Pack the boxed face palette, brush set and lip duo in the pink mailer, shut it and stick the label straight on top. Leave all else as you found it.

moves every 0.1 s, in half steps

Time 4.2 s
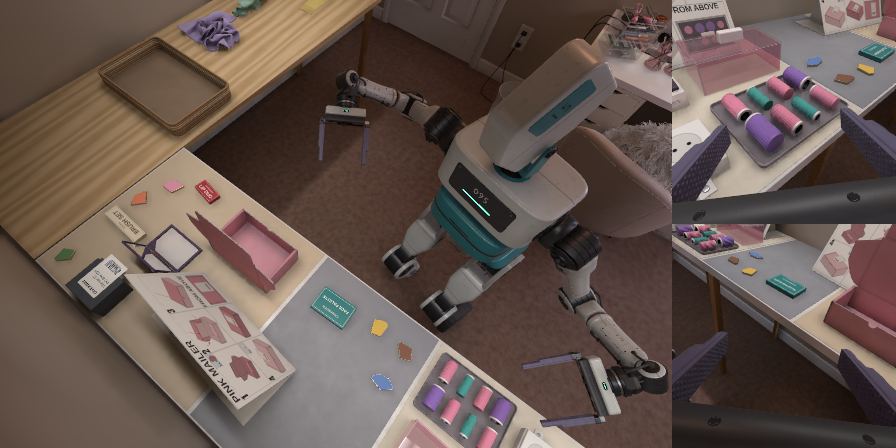C562 R517744435497546411400496502128e583750508 L641759266411543487476480595128e702772337

hold
R498504486
R497512464502502500500
R496520437502504500500
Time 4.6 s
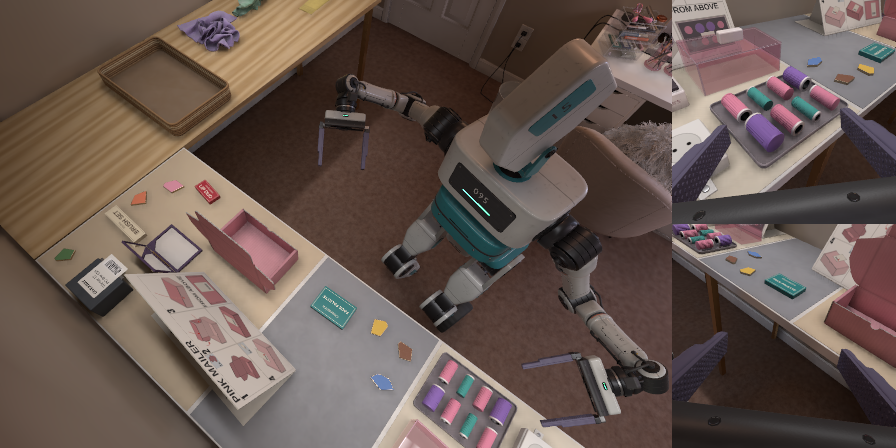C562 R516746430496547412400496503128e582751508 L641759266411543487476480595128e702772337

R495526417502504500500
R493528409502506500500
R493528407502508500500
R492526405504508499500
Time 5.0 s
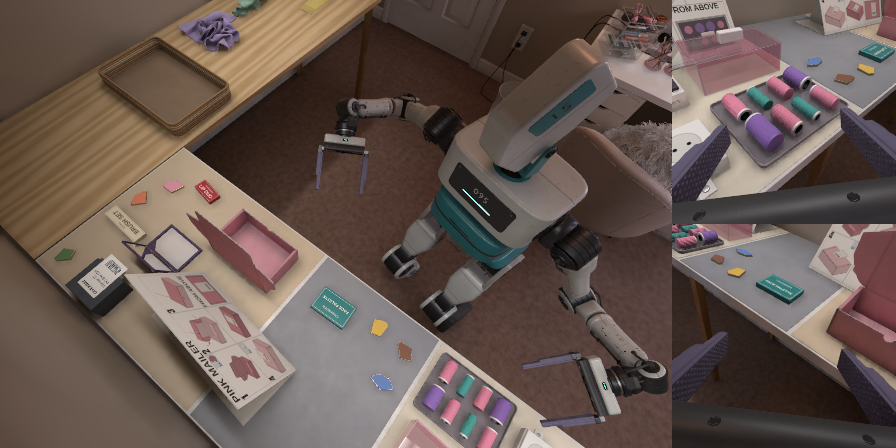C562 R515753409493549413400497507128e577751507 L641759266411543487476480595128e702772337

R492524403504508501500
R492522403504508501500
R492522405504510499500
R493518415504510499500e416446493
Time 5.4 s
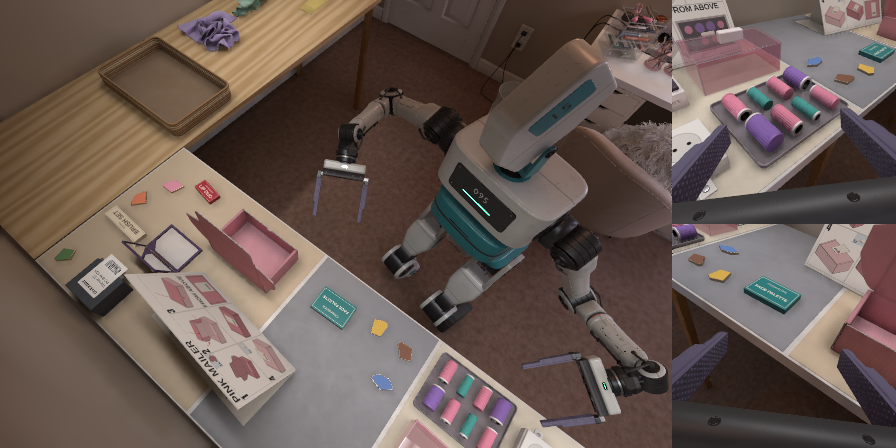C562 R513758388487552416401497513128e562744507 L641759266411543487476480595128e702772337

R494512429504510499500
R495508439504510499500
R494508444504510499500e438482466
R494510446503510497500e456534447
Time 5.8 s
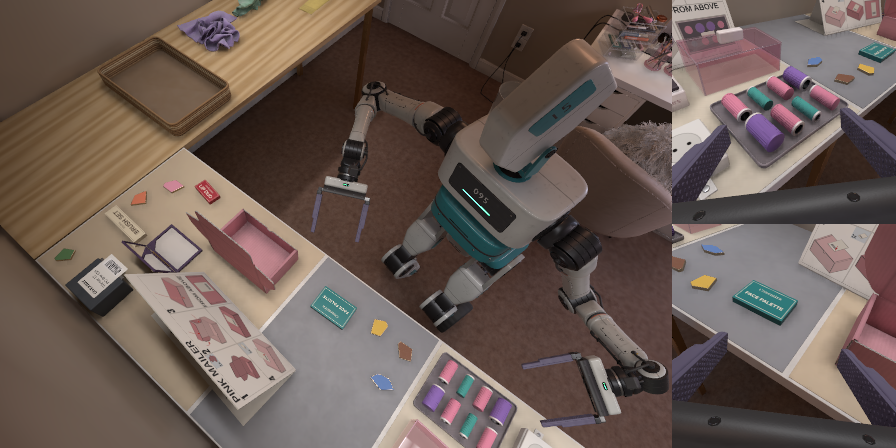C562 R512760374482555419402497520128e545734502 L641759266411543487476480595128e702772337

R496508443503510497500
R495508439506512499500
R496510427508516498500
R499510414509520496500
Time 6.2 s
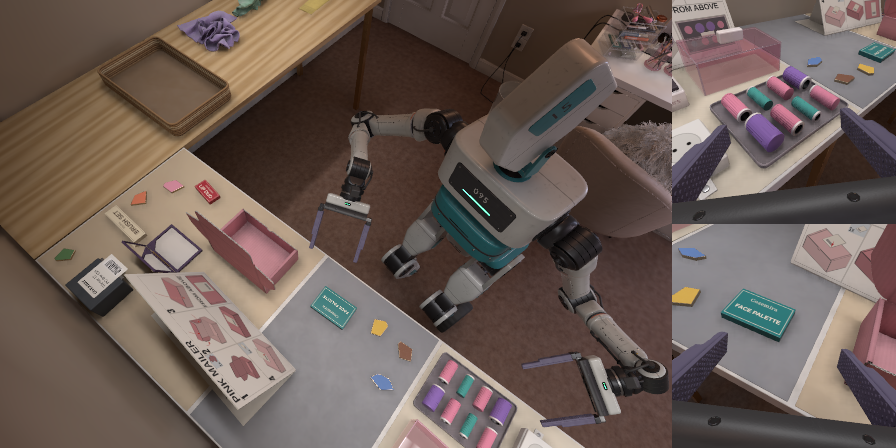C562 R512762359475560424405498530128e537750483 L641759266411543487476480595128e702772337

R503510406511522493500
R507510405513526493500
R512512410513528493500
R516514416513526493500
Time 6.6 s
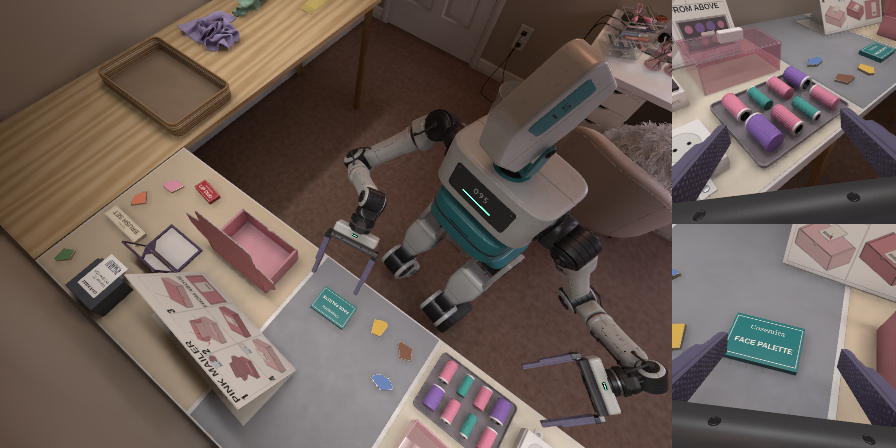C562 R514765338465568436412500548128e532759448 L641759266411543487476480595128e702772337

R517512436509520494500
R514508457505514495500e502492435
R507506480503508497500e496490470
hold
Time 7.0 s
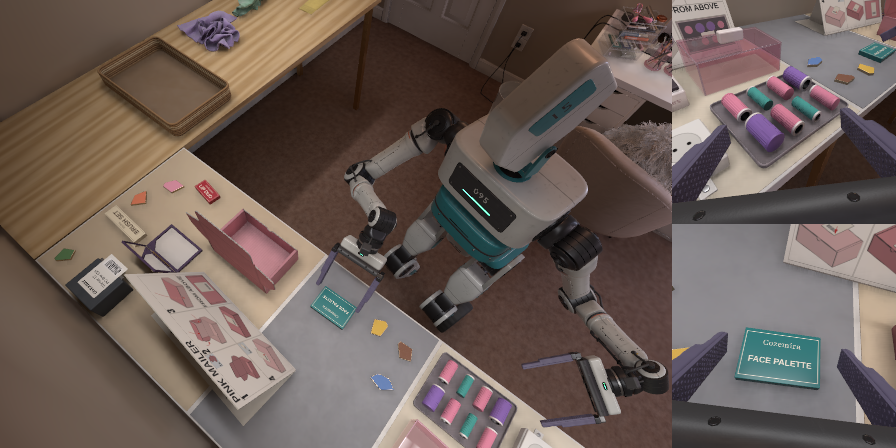C562 R516767330461572443418500557128e533758431 L641759266411543487476480595128e702772337

hold
R500500500
R500502498
R496516493
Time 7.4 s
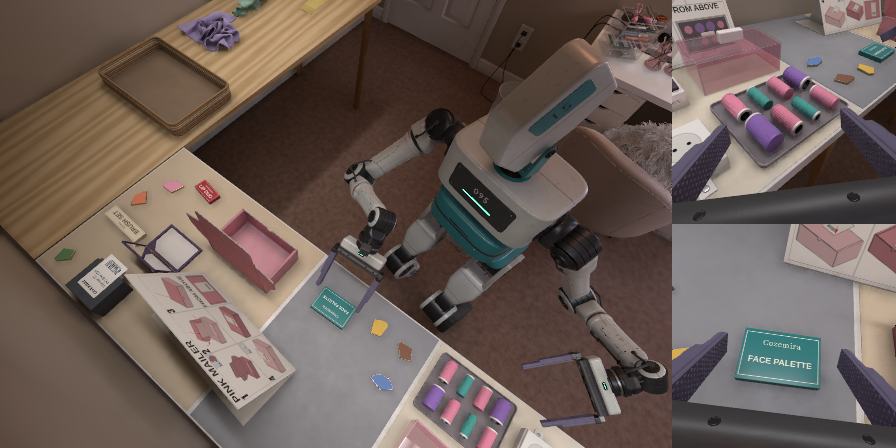C562 R516767330461572443417500556128e533758431 L641759266411543487476479595128e702772337

R493532489
R490544486
R487546483
R490544484
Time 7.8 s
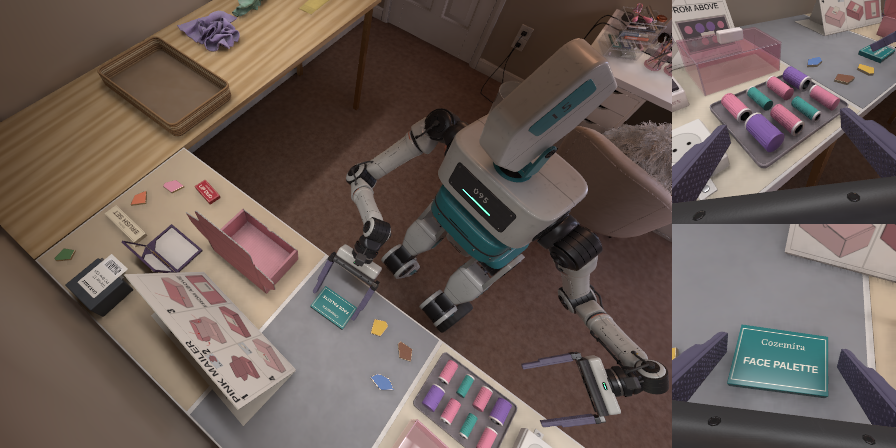C562 R513777326461572443417500556128e535760432 L641759266411543487476479595128e702772337

R493536487
R494526491
R496520493
R497512497
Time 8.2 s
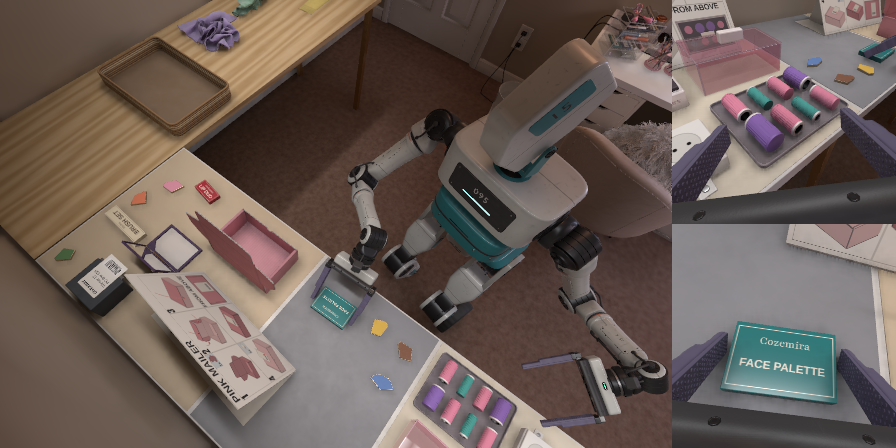C562 R512783324461572443417500556128e536762433 L641759266411543487476480595128e702772337

R500504498
hold
R500500502500500500479
hold
R500500500
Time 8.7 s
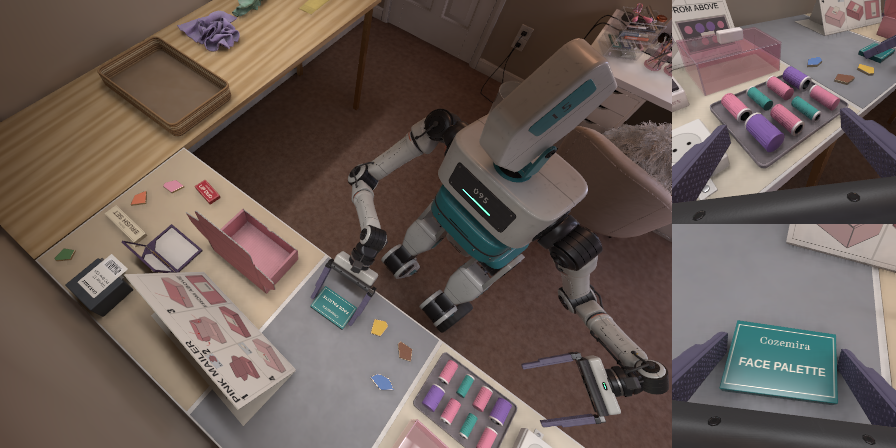C562 R512783324461572443417500556128e536762433 L641759266411543487476480595128e702772337

hold
hold
hold
hold
hold
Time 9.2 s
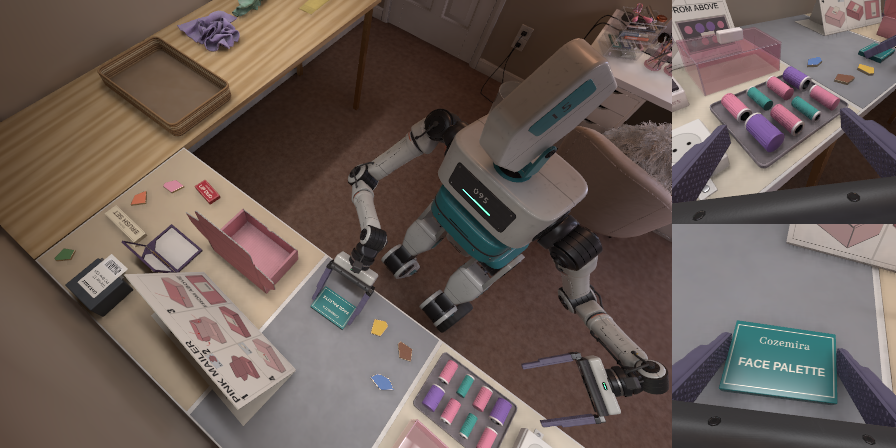C562 R512783324461572443417500556119e536762433 L641759266411543487476480595128e702772337

R500476500
R497452503
R481436515
R462430528500502500500
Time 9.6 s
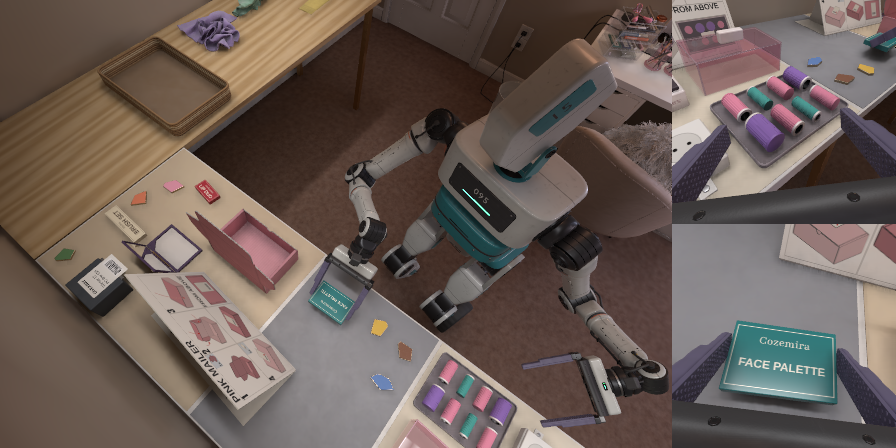C562 R509772327461572443417500556119e533759432 L641759266411543487476479595128e702772337

R444434541
R434442550500502500500
R429452553500504500500
R426460556
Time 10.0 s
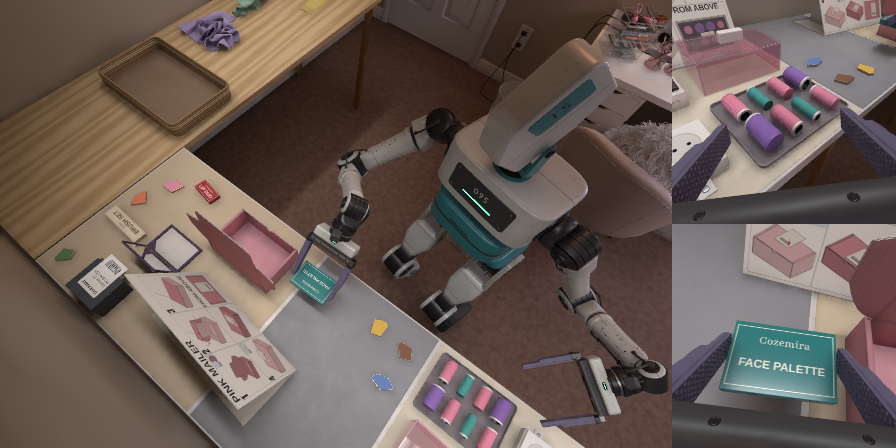C562 R494760338460572444419500558119e527752438 L641759266411543487476479595128e702772337

R422468557
R417472556498502500500
R417482556499504502500e491484537
R415492555500504502500e494488533
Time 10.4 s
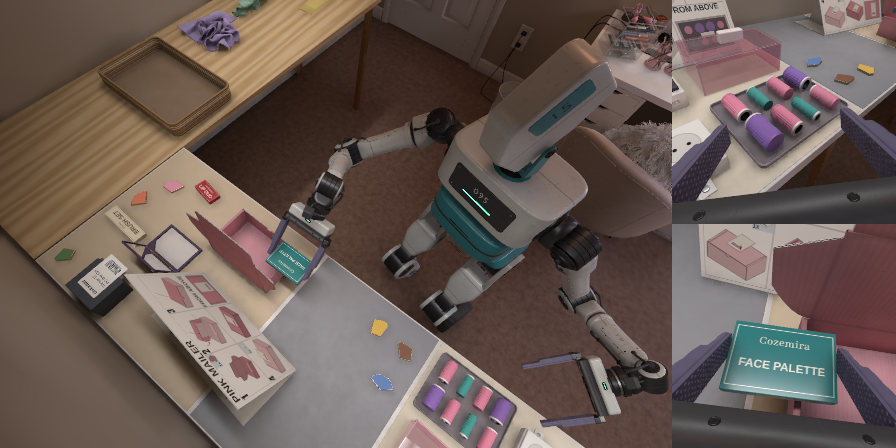C562 R476755350459572444419500559119e523747448 L641759266411543487476479595128e702772337

R412498553
R412502551500502500500
R411508549
R414514545500502502500
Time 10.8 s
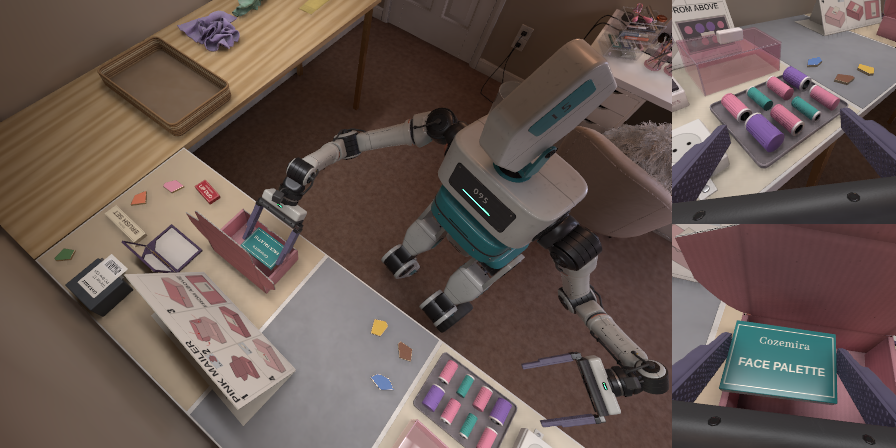C562 R456757361459572444420500560119e521743454 L641759266411543487476480595128e702772337

R431512536
R449508525
R474504513
R493502504500502500500
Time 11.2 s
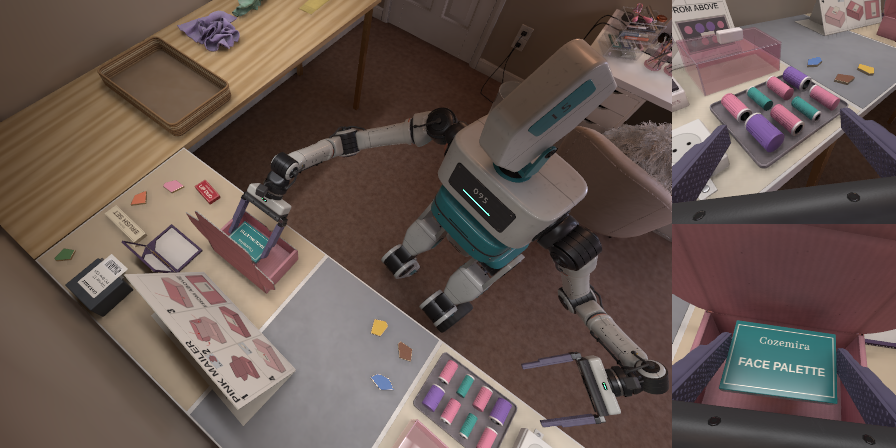C562 R447758366458572445420500560119e521741454 L641759266411543487476480595128e702772337

hold
hold
R502524500
R502548500
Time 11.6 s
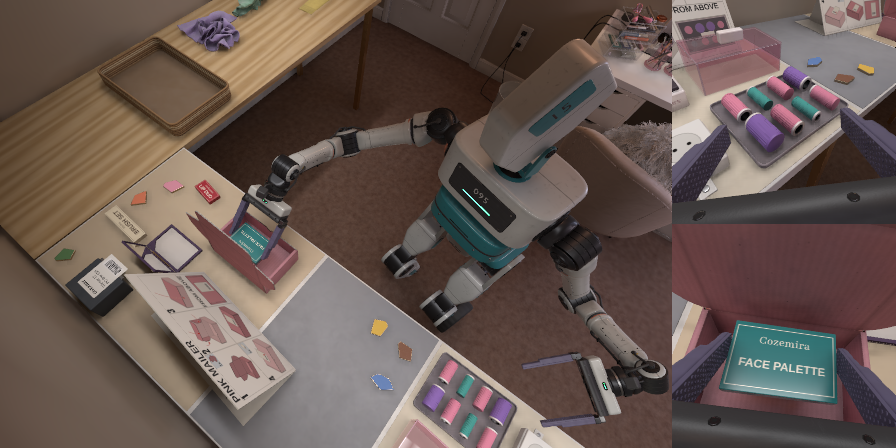C562 R447762366458572445421500561119e521742455 L641759266411543487476480595128e702772337

R500564500
R500566500
R500564500
R500558500e516526498
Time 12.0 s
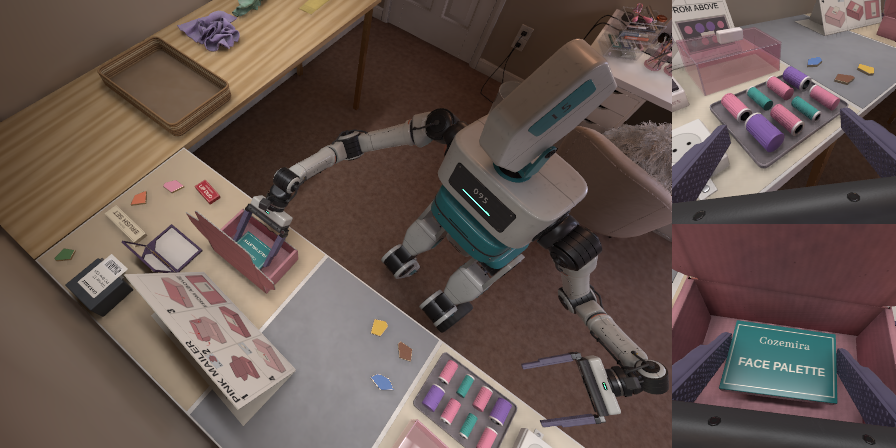C562 R447777366458572445420500561119e524747456 L641759266411543487476480595128e702772337

R500544500
R500528500500500500510
R500512500
hold
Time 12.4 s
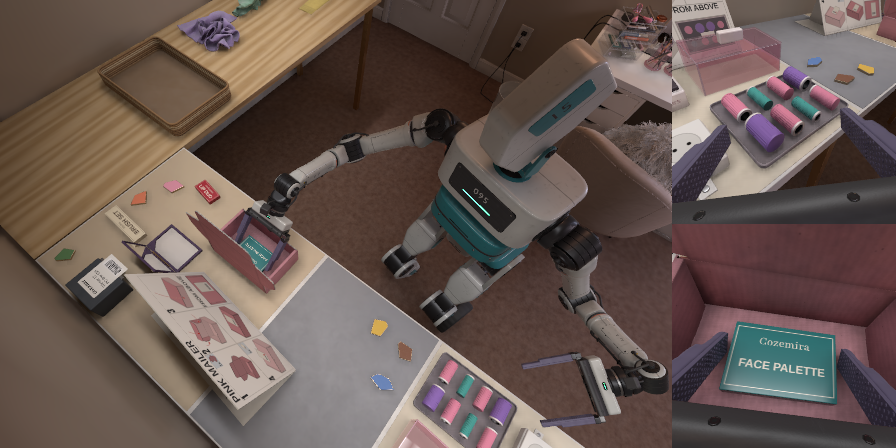C562 R447782366458572445420500561128e526750456 L641759266411543487476480595128e702772337

hold
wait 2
R500474500 L481480497498504500500
R500446500 L461460493496506501500
R500426500 L444442490496510499500
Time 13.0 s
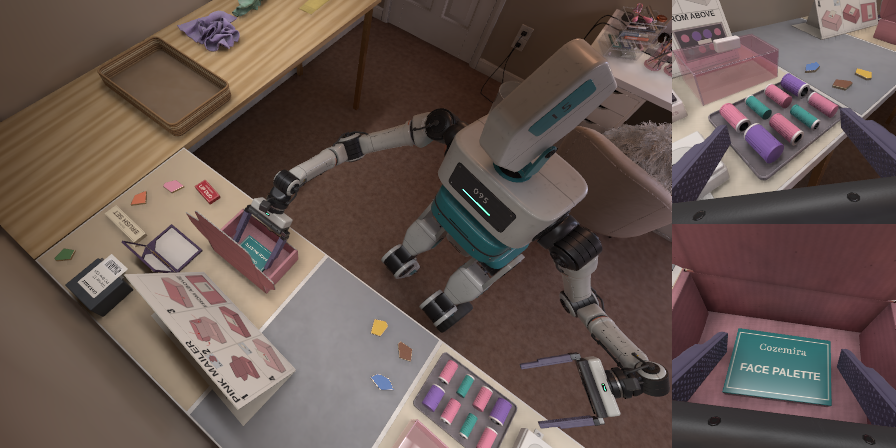C562 R447776366458572445421500561128e525748456 L637755266410543489479481596128e702772333

R503418503500498500496 L433430488494512500500
R507424521498490500500 L429426487492512502500
R512440540498480500488 L427424488492512502500
R515464558497472503500 L427422490494512501500
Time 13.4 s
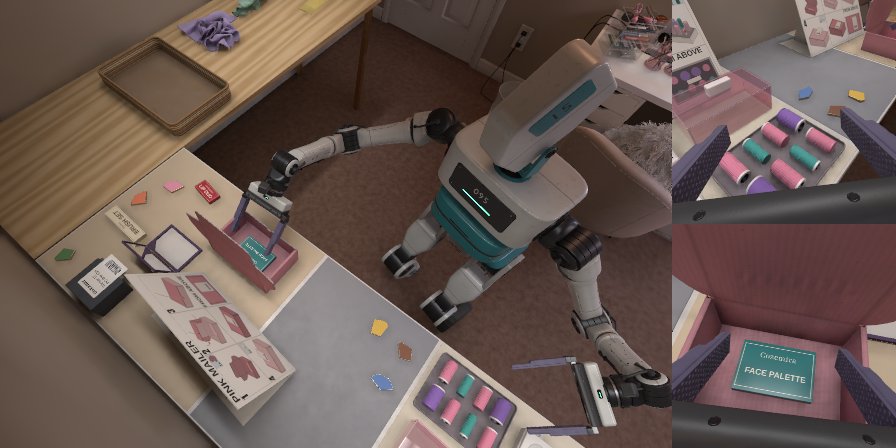C562 R448760370462571441416500555116e522742460 L621739263410543495488486598128e702764314

R520484569495466503493 L427424488494512501500
R523494575496464501500 L426424486492512502500
R524492577496464501494e516494547 L429424487492512502500
R524492577494464501500 L429424487493512504500
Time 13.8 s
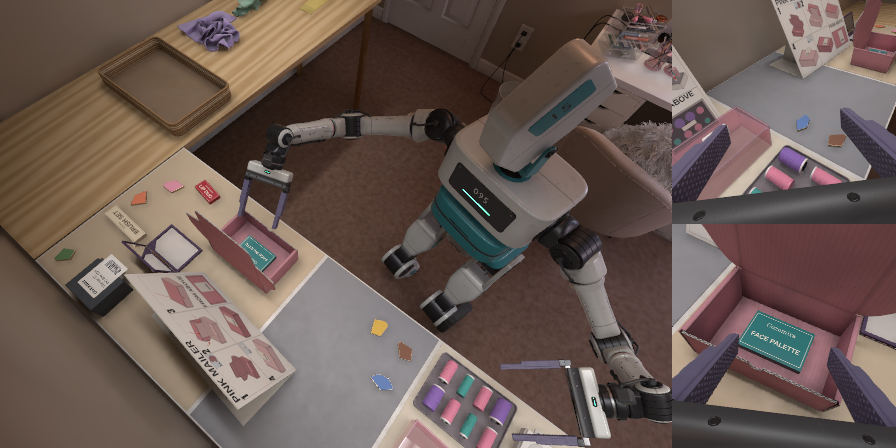C562 R453757387477568430405500530103e525740473 L605722260410543502498490600128e700749295

R523494575494464500489 L426422486493512504500
R521494573496466499500 L429426487493510504500
R522496569496468499500 L433430488493510504500
R516496547498476500500 L450446490495508503500
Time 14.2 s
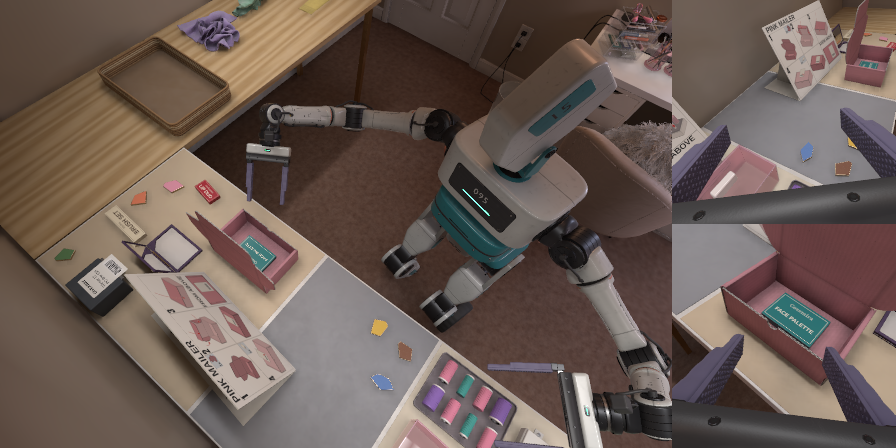C562 R458755403496565424400500505092e527737479 L589706258410542509508495600128e699726282

R508498523498488500500 L466462496497506503500e519406493
R505498513500494500500 L473474499499506502500e536368513
R503500514500496500500 L481476490499502504500e535362524
R503500512500496500500 L479478489499500502500e507386521
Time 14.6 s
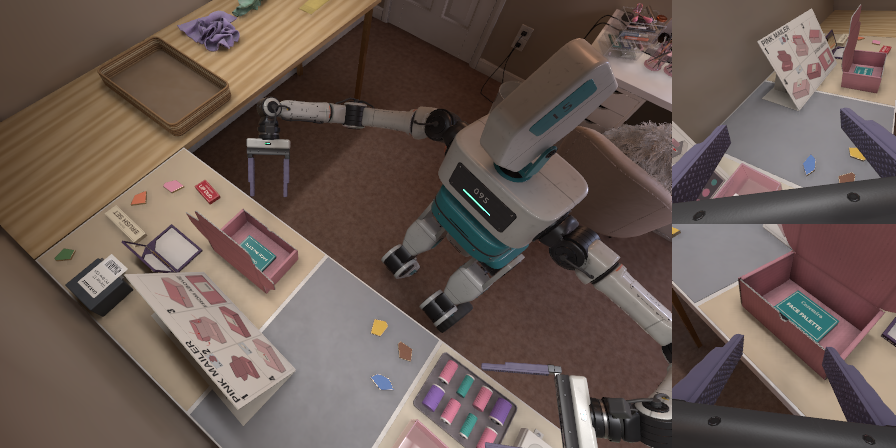C562 R460755407502564423400500498092e527735480 L583700257410542512512497599128e705698284

R502500510500494498500 L479472489497502503500e490422511
R502500508 L472476495497504503500e478444502
R501500504500498500500 L469468493497504503500e471450499
L474472494498504500500e472464497
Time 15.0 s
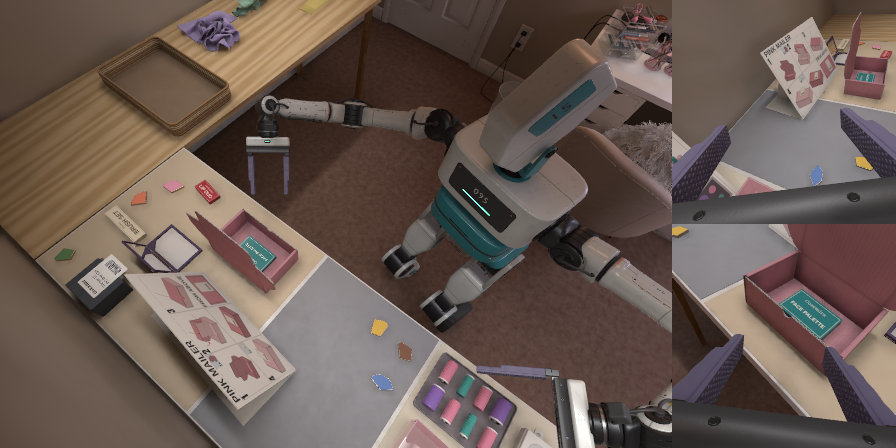C562 R460754409504564423400500495092e526735480 L578693255410541513514499599128e700682285

R500500500 Le485484498
L498498499
hold
hold
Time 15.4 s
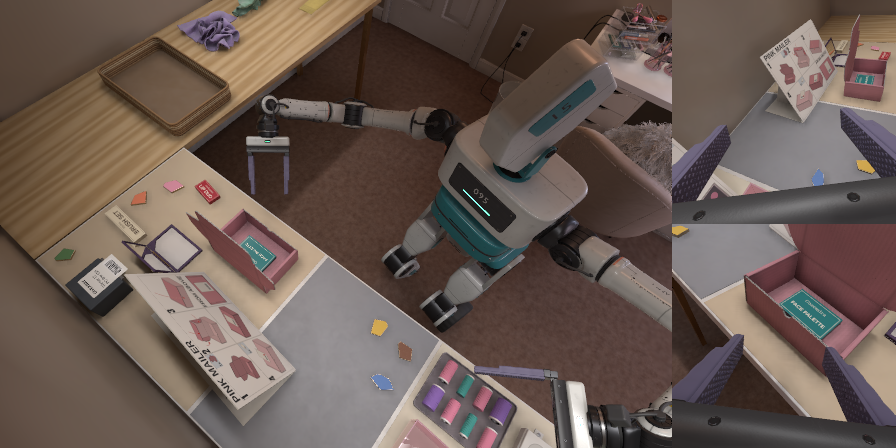C562 R460754409504564423400500495092e526735480 L576692255410541514515500599128e698680285

L500500500 B500500498
B500500491
B500500482
B500500472
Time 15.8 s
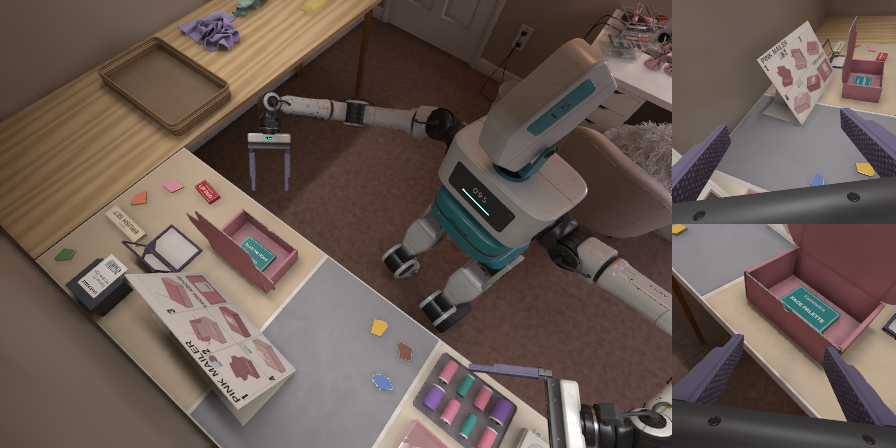C562 R460754414502564423400500497092e528735483 L572692256410541516518500598128e695680283

R500500502 L498500500 B500500463
B500500455
R499500502 L499500502 B500500448
L499500502 B500500441
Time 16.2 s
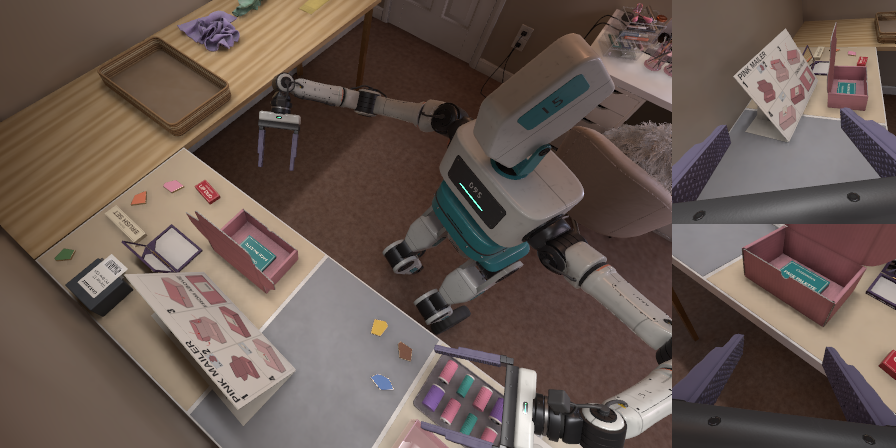C562 R463754438491564423401500511092e540735497 L552692267413541528531500595128e678680276

R500500502 B500500435
B500500430
B500500426
B500500423
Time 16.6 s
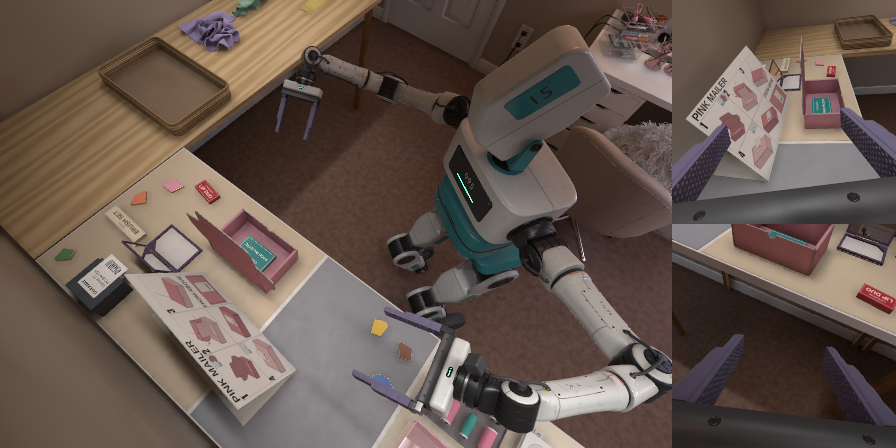C562 R475754474475564427405500532092e563735515 L524692288422541546551500586128e650680270

B500500422
B500500422
L500500500500500502500 B500500423
B500500424
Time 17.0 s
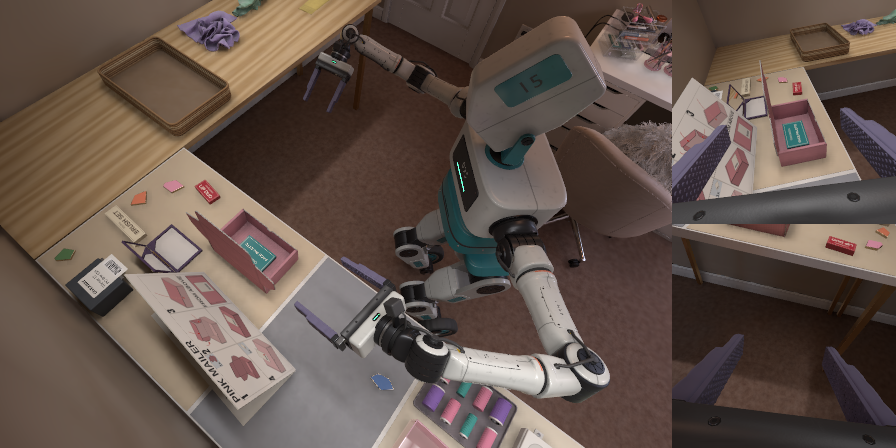C562 R497754511458563435416500554092e592735529 L500692318435541564570500571128e617680271

B500500427
L500498500 B500500432
B500500438
B500500444
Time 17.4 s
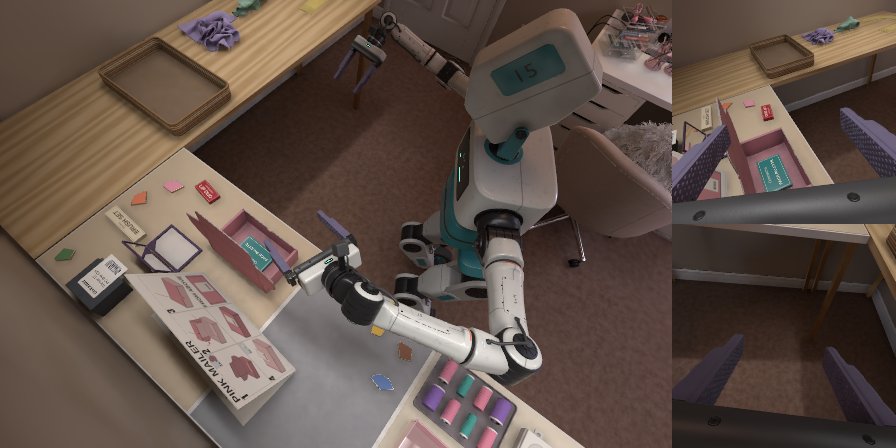C562 R523754538445563446429500571092e620735536 L485691349450541577584500555128e589680278

L501500498500500500500 B500500451
R500500498 B500500459
L500500498 B500500468
B500500477
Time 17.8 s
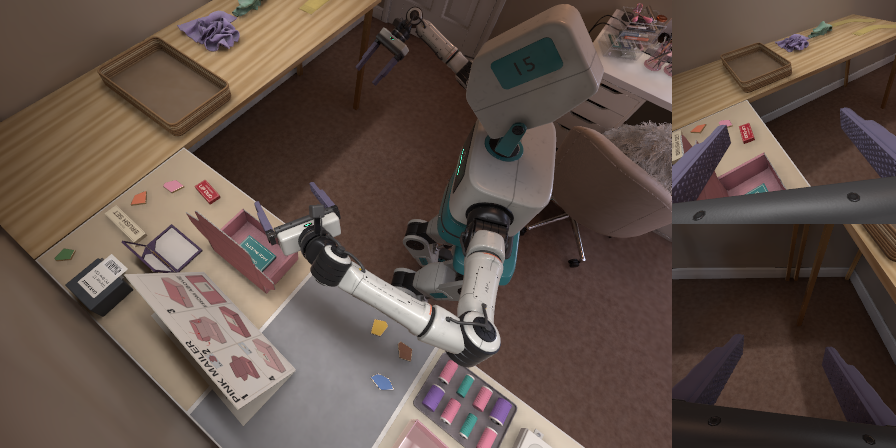C562 R542754552438563453439500580092e637735537 L479692369461541582590500543128e573680285

R498500499 L500500498 B500500486
L501500496
R498500499 B504500499
B511500500
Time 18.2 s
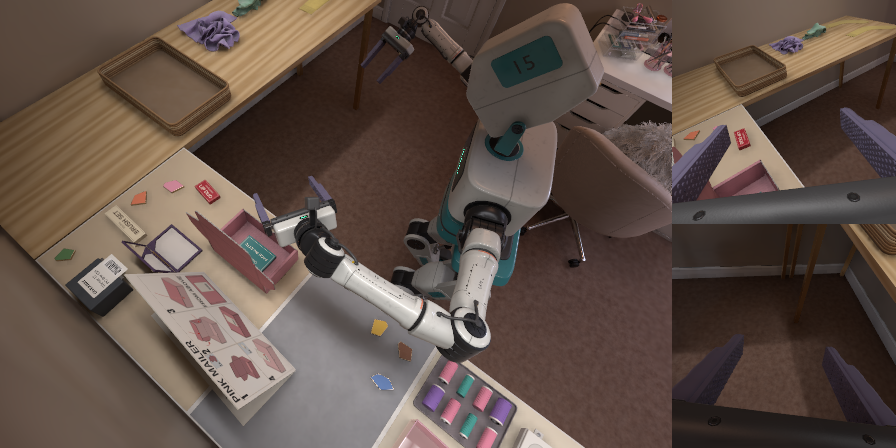C562 R545754554437563455441500581092e640735537 L478691373463541583591500541128e569681286

B518500500
B525500500
B532500499
B538500499
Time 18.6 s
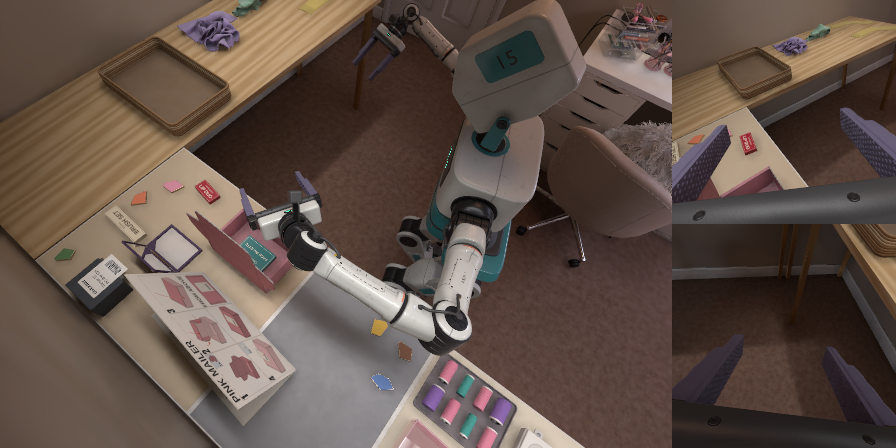C562 R535754558437564455441500581092e630735541 L468691377463541583591500541128e559681290

B544500500
B549500500
B554500499
B558500499
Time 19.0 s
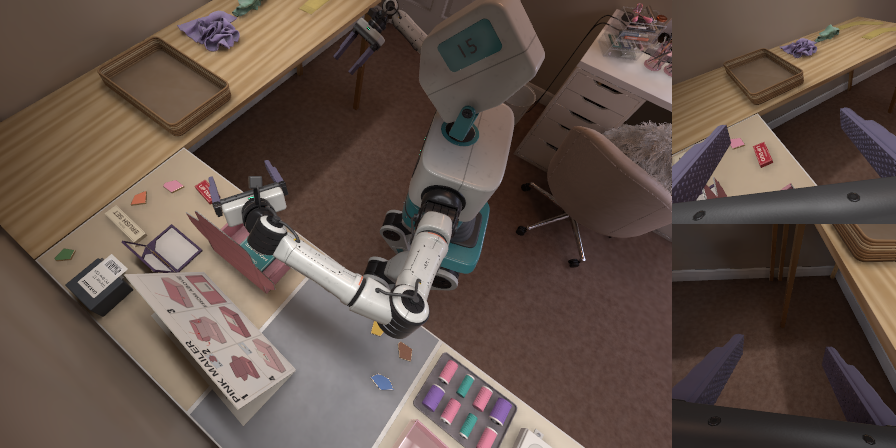C562 R515754566437564455442500581092e610735548 L447691385463541583591500541128e539681298

B562500500
B565500500
B567500499
B569500499
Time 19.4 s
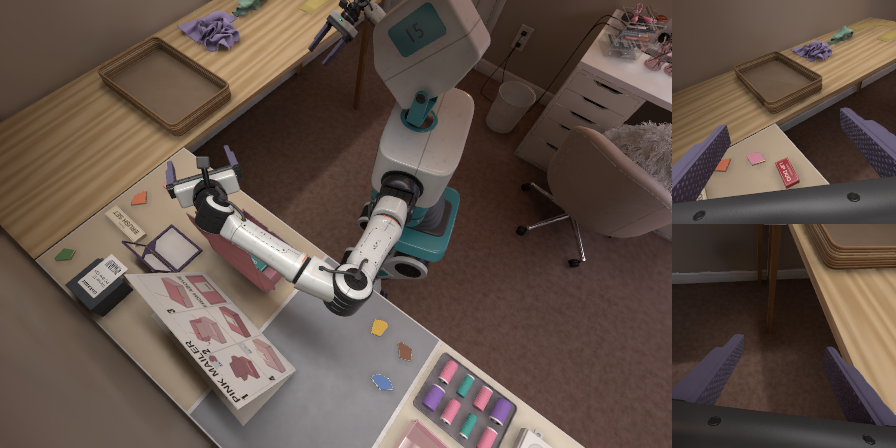C562 R488754576437564455442500581092e583735558 L420692395463541583591500541128e512681308

B570500499
B570500500
B569500500
B567500499
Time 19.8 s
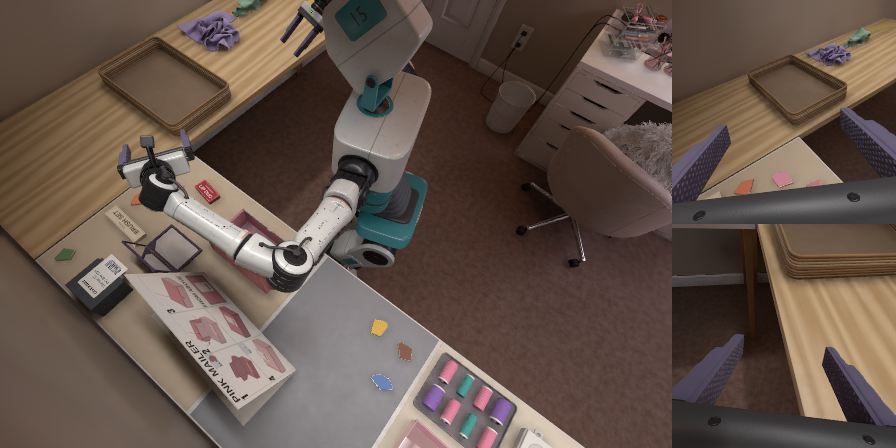C562 R458754587437564455442500581092e554735570 L391692407463541584591500540128e482680320

B565500499
B563500500
B560500500
B556500499
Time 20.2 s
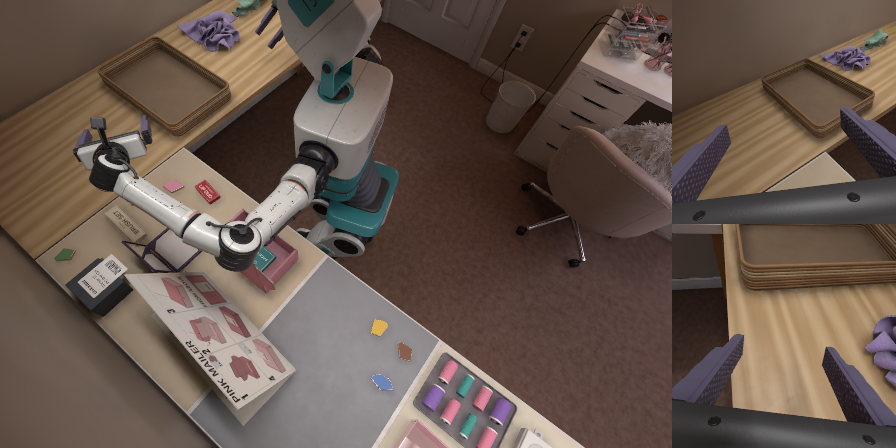C562 R432754598437564455442500581092e527735580 L364692417463541584592500540128e455680330

B551500499
B546500500
B540500500
B534500500
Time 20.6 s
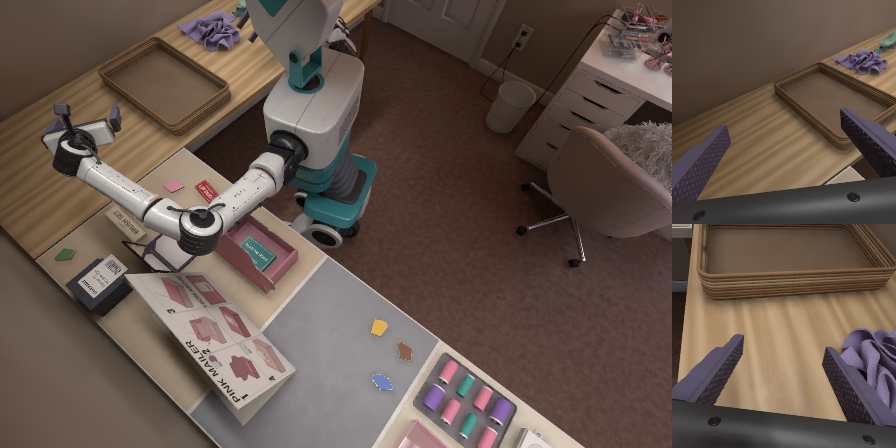C562 R413755605437564455442500581092e508735587 L344692425464541584592500540128e436680338

B528500499
B521500499
B514500500
B507500501
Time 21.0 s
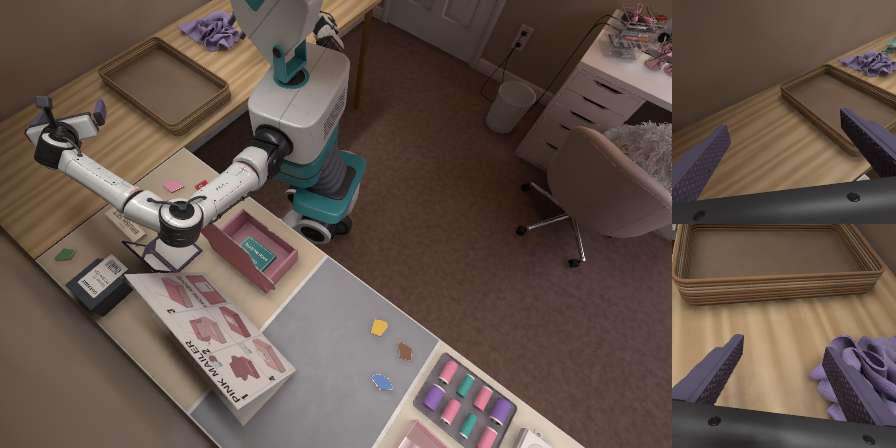C562 R404755609437564455442500582092e499735591 L335692429464541584592500540128e426680341

B501500502
B499500507
B500500514
B501500521
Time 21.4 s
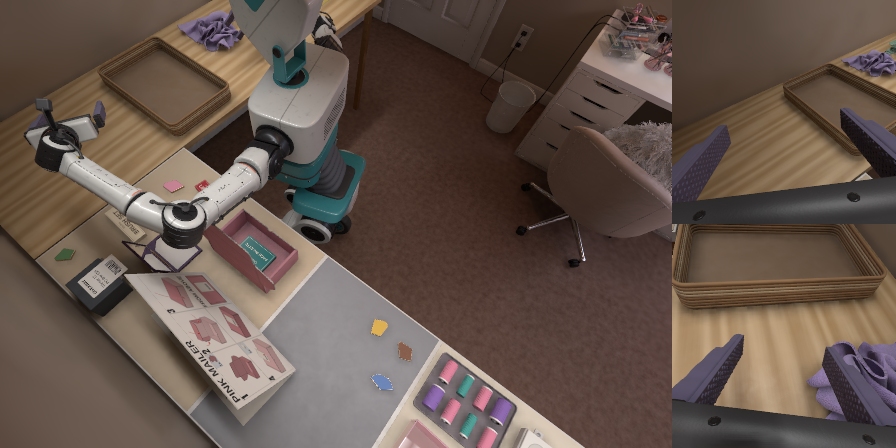C562 R400754607438564454440500580092e496735591 L336691425462541583591500542128e429681340

B501500527
R500500498 B500500534
L501500498 B500500541
B500500547
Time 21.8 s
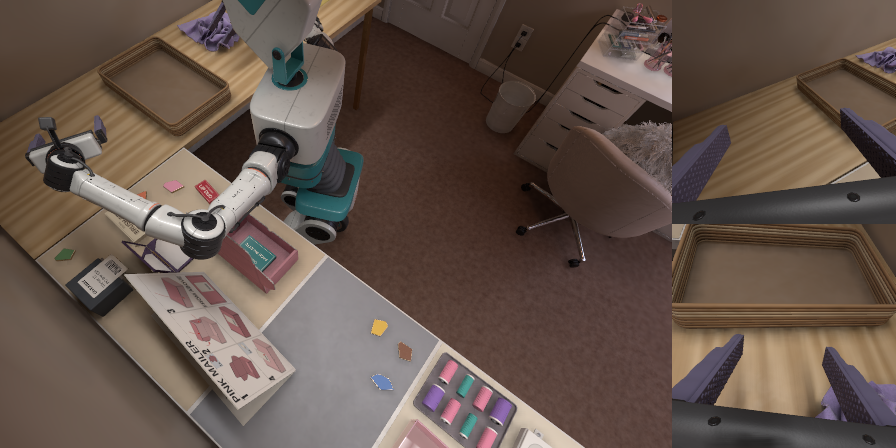C562 R385754597443564448432500574092e482735591 L340691409453541578586500551128e441681334

R498500499 B500500552
L500500500 B500500557
B500500562
B500500566
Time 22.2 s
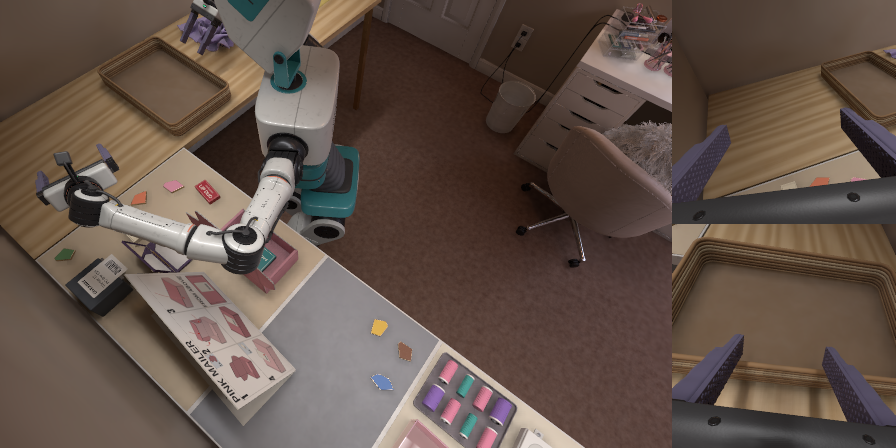C562 R362754575453564438420500560092e458735587 L351692383440541569575500566128e464681327

B500500570
B500500573
L500500498 B500500576
B500500579
